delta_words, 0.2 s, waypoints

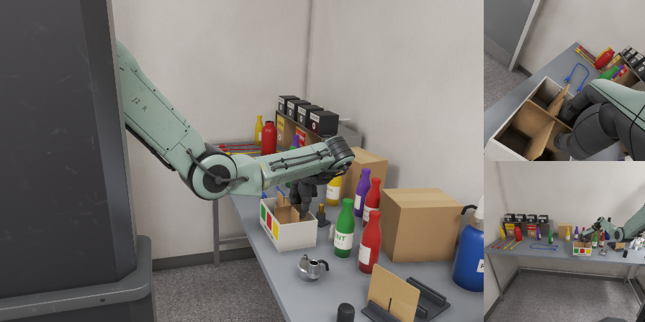R 178 496 959, -3 100 6, -25 -6 96, 2, tips 19 44 149, 31 64 150, 8 65 150, -14 52 67. Base. Camera 590, 0 33 94, 100 0 0

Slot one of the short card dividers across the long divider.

R right 0 open 10t500494500i500508500m500508500r500499502 B500500500
